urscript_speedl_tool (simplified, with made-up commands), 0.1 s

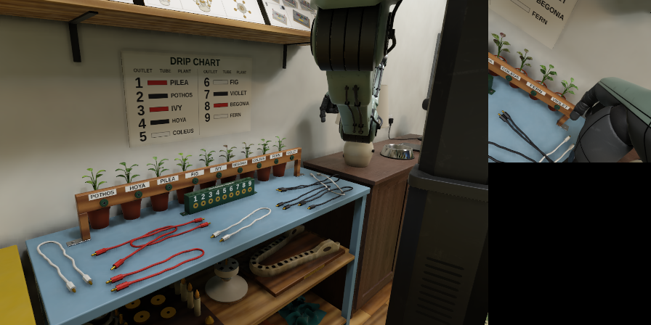R 361 172 1223, -5 100 -4, -60 0 80, 61, tips 20 0 150, 20 106 150, 8 52 90, -14 48 80. Base. Camera 1263, 0 28 96, 100 -1 0

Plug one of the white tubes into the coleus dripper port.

speedl(in_tool([-0.011, -0.036, 0.113, -0.01, 0.12, 0.72]), a=5)
rq_move(140)
set_thumb([0.002, 0.027, -0.001])
set_index([0.000, -0.041, -0.060])
set_middle([0.000, 0.000, 0.000])
set_ring([0.000, 0.000, 0.000])
set_base([0.000, 0.000, 0.00])
